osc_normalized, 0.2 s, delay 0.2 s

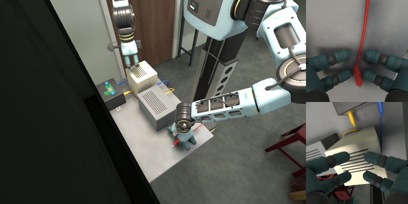R 459 -20 174, 4 16 -99, -26 -95 -17, 19, tips 19 -18 109, 19 18 109, -19 17 109, -19 -17 109. L 410 334 -7, -4 -1 -100, -17 99 0, 19, tips 19 18 109, 19 -17 109, -19 -17 108, -19 17 108. Base. Camera 627 531 662, -25 -54 -81, -88 48 -4

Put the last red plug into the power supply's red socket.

[0.002, 0.001, -0.001, 0.000, 0.000, 0.000, 0.66, 0.000, 0.000, 0.000, 0.000, 0.000, 0.000, 0.000, 0.000, 0.000, 0.000, 0.000, 0.000, 0.008, -0.011, 0.012, 0.000, 0.001, 0.177, 0.67, 0.000, 0.000, 0.000, 0.000, 0.000, 0.000, 0.000, 0.000, 0.008, 0.000, 0.000, 0.000, 0.000, 0.000, 0.000]
